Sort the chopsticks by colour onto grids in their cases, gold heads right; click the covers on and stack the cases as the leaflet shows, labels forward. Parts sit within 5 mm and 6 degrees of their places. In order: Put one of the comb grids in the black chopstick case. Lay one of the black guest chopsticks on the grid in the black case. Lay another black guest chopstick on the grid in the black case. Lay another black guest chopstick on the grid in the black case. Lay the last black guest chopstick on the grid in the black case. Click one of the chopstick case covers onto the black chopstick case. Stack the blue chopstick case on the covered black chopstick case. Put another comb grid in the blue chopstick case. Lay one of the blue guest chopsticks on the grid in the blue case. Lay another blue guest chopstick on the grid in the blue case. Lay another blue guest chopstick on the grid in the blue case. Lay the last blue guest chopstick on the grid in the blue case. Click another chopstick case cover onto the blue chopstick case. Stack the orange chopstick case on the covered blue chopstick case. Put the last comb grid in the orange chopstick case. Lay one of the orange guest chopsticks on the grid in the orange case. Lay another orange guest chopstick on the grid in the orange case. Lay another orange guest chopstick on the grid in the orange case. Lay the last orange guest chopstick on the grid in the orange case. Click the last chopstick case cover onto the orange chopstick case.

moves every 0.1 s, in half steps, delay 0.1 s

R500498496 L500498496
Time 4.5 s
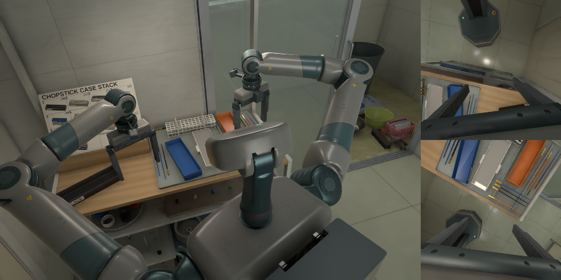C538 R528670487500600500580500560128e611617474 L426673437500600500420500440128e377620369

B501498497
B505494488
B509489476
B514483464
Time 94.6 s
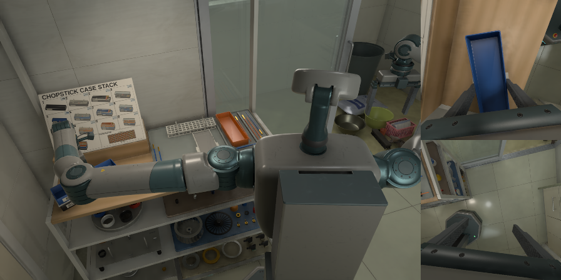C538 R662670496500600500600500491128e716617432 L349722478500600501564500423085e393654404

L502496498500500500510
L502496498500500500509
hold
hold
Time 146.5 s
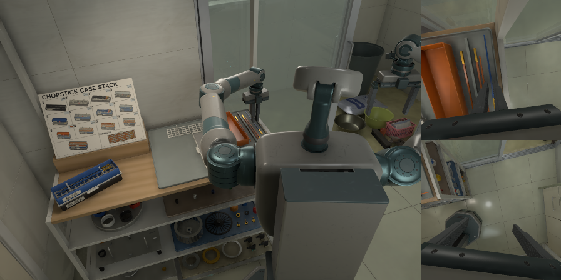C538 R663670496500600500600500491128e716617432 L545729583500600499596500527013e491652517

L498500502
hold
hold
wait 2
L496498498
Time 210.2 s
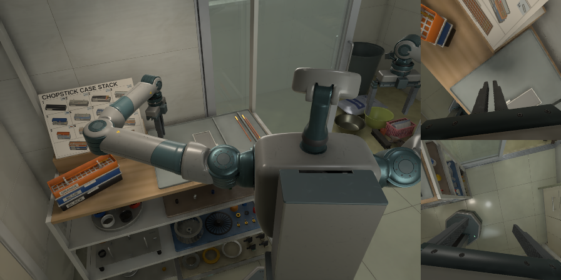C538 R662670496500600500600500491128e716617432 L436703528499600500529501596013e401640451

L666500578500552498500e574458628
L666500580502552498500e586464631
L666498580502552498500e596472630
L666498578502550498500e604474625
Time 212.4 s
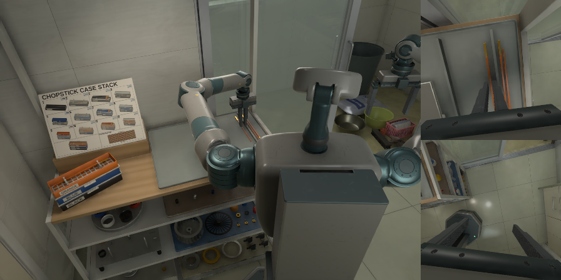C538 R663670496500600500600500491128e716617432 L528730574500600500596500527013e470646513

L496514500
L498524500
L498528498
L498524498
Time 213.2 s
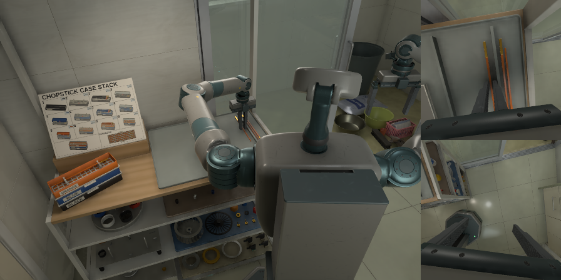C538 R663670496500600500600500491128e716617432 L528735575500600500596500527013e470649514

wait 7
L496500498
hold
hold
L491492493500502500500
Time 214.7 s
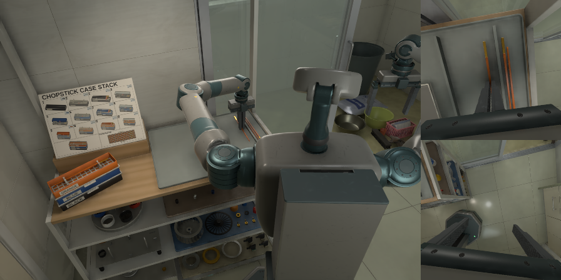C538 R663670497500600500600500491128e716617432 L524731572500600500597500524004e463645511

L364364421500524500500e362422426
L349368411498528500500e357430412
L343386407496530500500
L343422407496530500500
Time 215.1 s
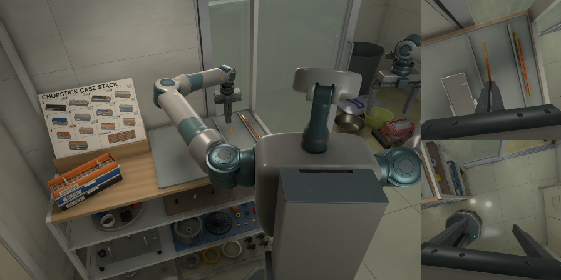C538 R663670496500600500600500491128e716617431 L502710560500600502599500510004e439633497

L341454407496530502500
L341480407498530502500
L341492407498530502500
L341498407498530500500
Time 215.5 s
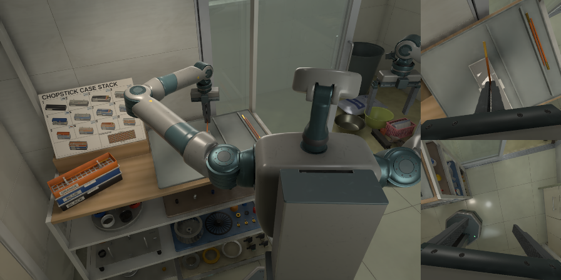C538 R663670496500600500600500491128e716617432 L476703545500600501600500493004e418634477

L341498407498530500500e408530372
L343498407498530500500e418532369
L343500407498530502500e429536368
L343500407498530502500e439538367
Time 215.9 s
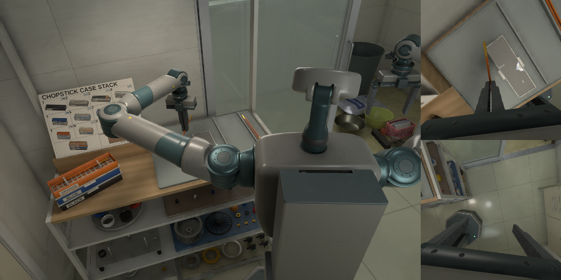C538 R662670496500600500600500491128e716617432 L450702530501600501597500476004e403640454

L343500409500530502500
L343500409500530502500
L345500409500530502500
L345498407498528502500
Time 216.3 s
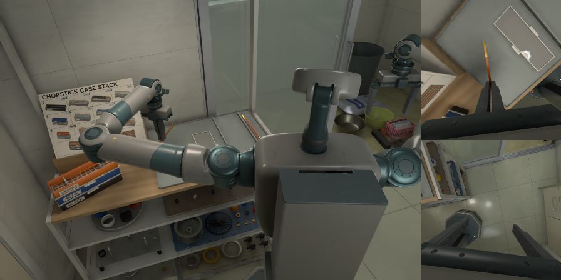C538 R662670496500600500600500491128e716617432 L424703515501600501591500459004e395648432

L343498407498528502500
L343498407498528502500
L343498407500530502500e495538411
L343498409500530502500e498534424
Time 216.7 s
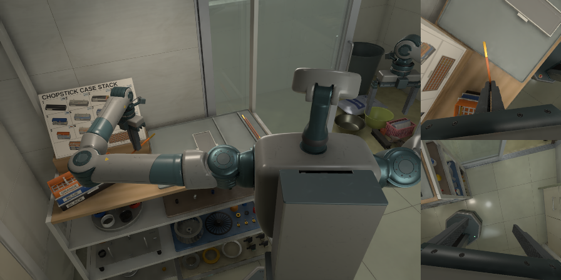C538 R662670496500600500600500491128e716617432 L398703499501600501583500445004e393655414

L343496409500530502500e501530438
L345498409498530502500e502516448
L349498411500528502500e502500456
L362504418500526504500e501486462
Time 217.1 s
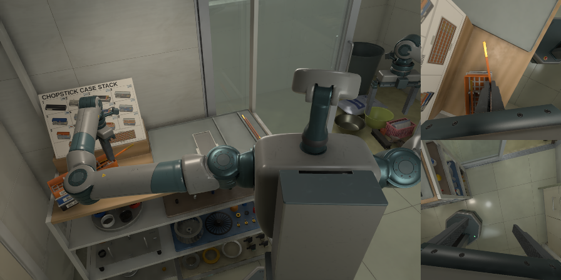C538 R662670496500600500600500491128e716617432 L373703484502600501572499431004e393658404

L383508430500522504500
L418512451500516504500
L450512472
L477508488
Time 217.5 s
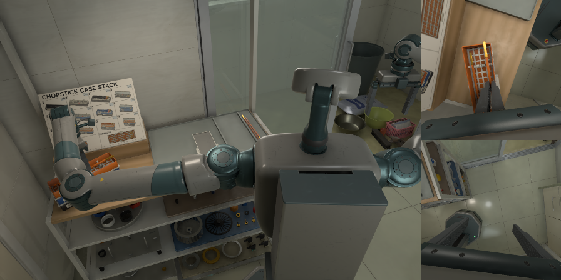C538 R662670496500600500600500491128e716617432 L355705474501600501564500423004e393657400

hold
hold
L500498498
hold
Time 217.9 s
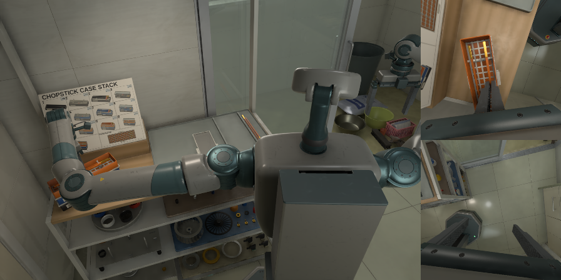C538 R662670496500600500600500491128e716617432 L353706473500600500563500422004e393657400

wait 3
L504496498
hold
L504496498
hold
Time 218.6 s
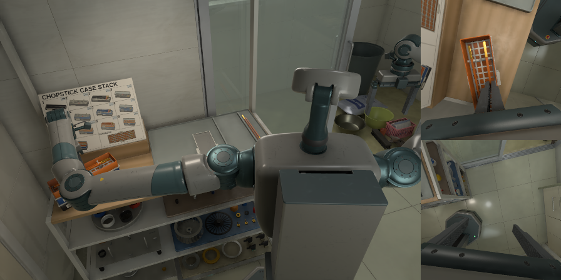C538 R662670496500600500600500491128e716617432 L353706473500600500563500422004e393657400

hold
L504498498
L504502498
L504512498
L504524498
L504530498
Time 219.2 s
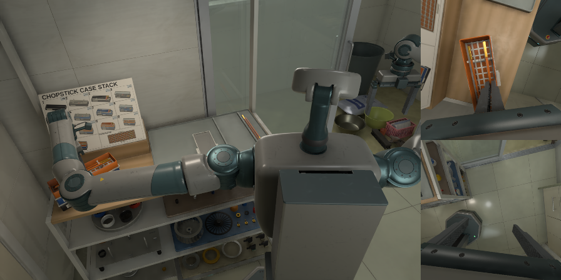C538 R662670496500600500600500491128e716617432 L353708473500600500563500422004e393657400

L502530498
L502522498500500500500
L502514498500500500510
L502506498500500500504
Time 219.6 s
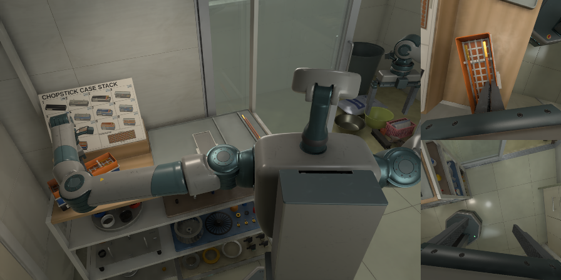C538 R662670496500600500600500491128e716617432 L353712473500600500563500422009e394657399

hold
hold
hold
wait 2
L502488498
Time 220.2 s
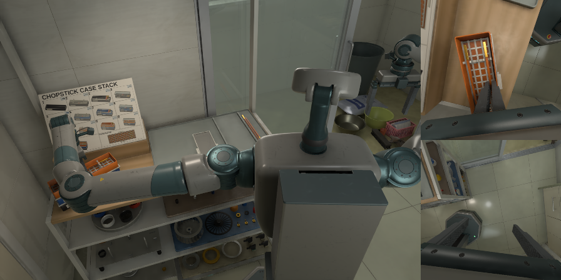C538 R662670496500600500600500491128e716617432 L354713473500600500563500422007e394657399

L502474498
L508454503
L517440507500498500500
L544448522500492500500e499502518
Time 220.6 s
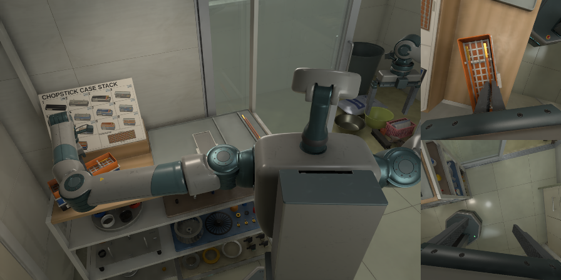C538 R662670496500600500600500491128e716617432 L354707474500600500563500423007e393656400

L573464536500488500500
L606482553500482500500
L631490563500478500500
L649496568500474500500
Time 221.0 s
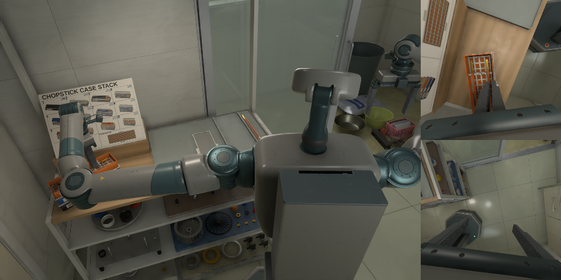C538 R662670496500600500600500491128e716617432 L369703482500600500570501429007e393656402

L659498569500472498500
L663498568500472498500
L663498566500472498500
L665498564500472498500
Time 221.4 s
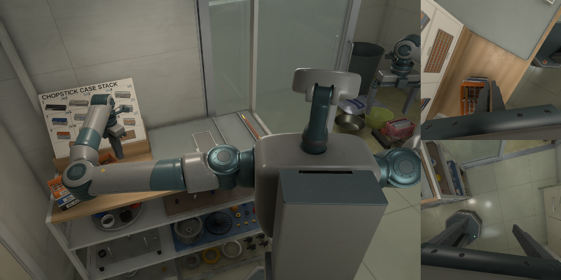C538 R662670496500600500600500491128e716617432 L395703494499600500580501441007e393653410

L665498562500472498500
L668498558500472496500
L668498556500472496506
L668498554500472496500
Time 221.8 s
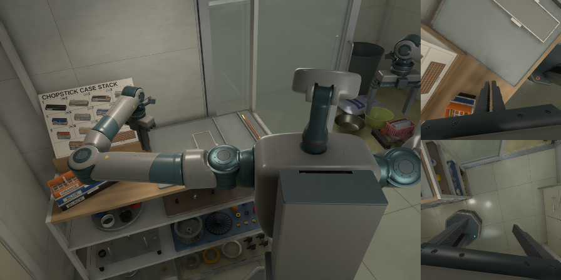C538 R662670496500600500600500491128e716617432 L422703504499600500589501454012e394650425

Re500500502 L668498554502472498500e528470621
L668498552502472498500e536466625
L668498550500474498500e545464632
L669498548500474498500e557464637
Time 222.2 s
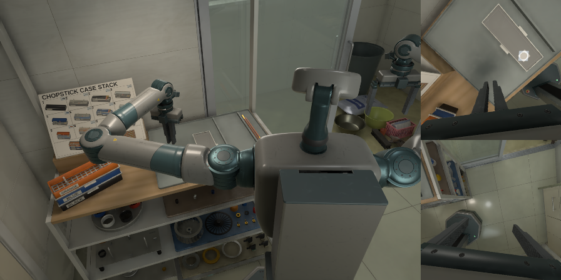C538 R662670496500600500600500491128e716617432 L449703513499600500595501469013e399645446

L669498546500474498500
L669498546500472498500
L669496546502472498500
L669498546502472498500e601472635
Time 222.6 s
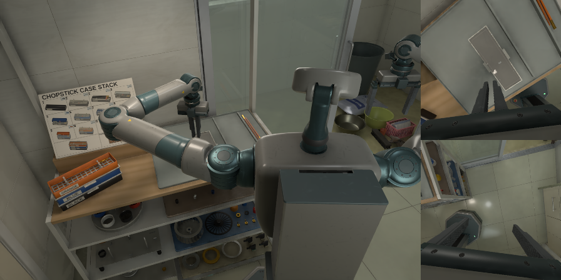C538 R663670496500600500600500491128e716617432 L477703522499600500599501484013e411640469

L669500546500472498500e612472630
L667504546500472498500
L667510546500472498500
L667532546502472498500
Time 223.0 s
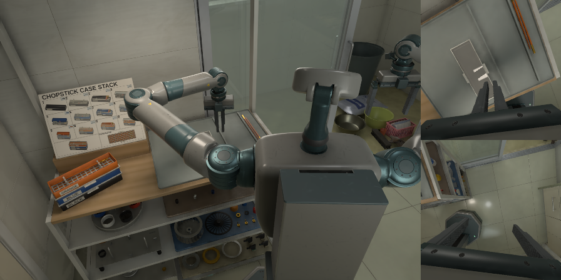C538 R663670496500600500600500491128e716617432 L505703530500600499600500501013e430636490

L665556548502474498500
L664586550502474498500e651534595
L659604549502474498500
L643606546502476500500
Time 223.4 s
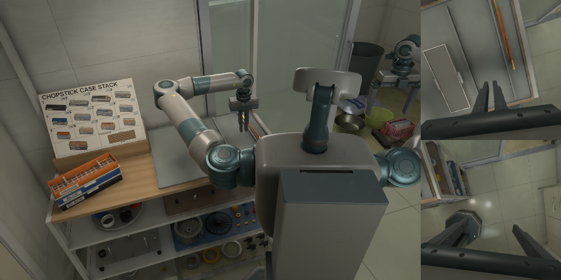C538 R663670496500600500600500491128e716617432 L532715539500600499599501516013e454640507

L621596538502480498500
L584568527502486498500
L549542516
L519518508504496498500
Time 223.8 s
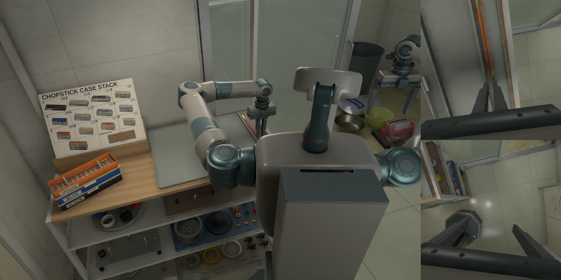C538 R663670496500600500600500491128e716617432 L549729544499600499597501525013e471647514

L506506502502498498500
hold
hold
hold
hold
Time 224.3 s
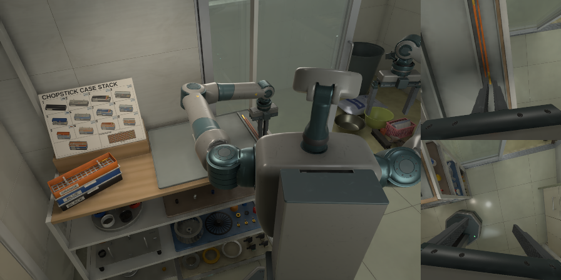C538 R663670496500600500600500491128e716617432 L550730545500600500596500526013e472648514

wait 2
L494500498
hold
L494500498
hold
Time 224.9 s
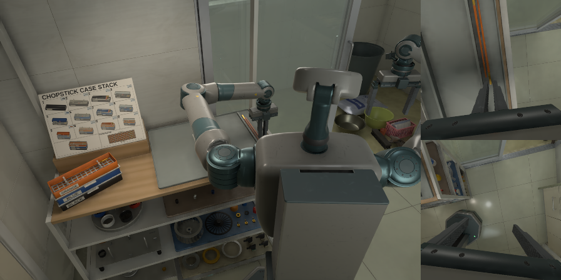C538 R663670496500600500600500491128e716617432 L550730545500600500596500526013e471648514

hold
hold
L498502498
L498508500
L498518500
